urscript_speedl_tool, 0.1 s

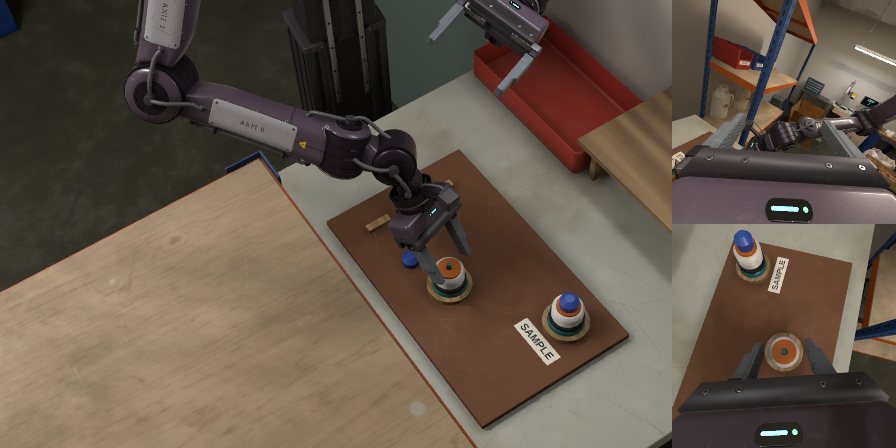R 48 1343 879, 37 86 -35, -64 -4 -77, 60. L 86 1051 1025, -63 7 -78, -75 -31 58, 110. Base. Camera 1429, -8 81 58, 100 10 0

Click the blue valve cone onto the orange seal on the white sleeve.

speedl(in_tool([0.015, 0.004, -0.033, 0.00, 0.00, 0.00]), a=5) # right
rq_move(117) # right
speedl(in_tool([0.000, 0.000, 0.000, 0.00, 0.00, 0.00]), a=5) # left
rq_move(0) # left
set_base([0.000, 0.000, 0.00])
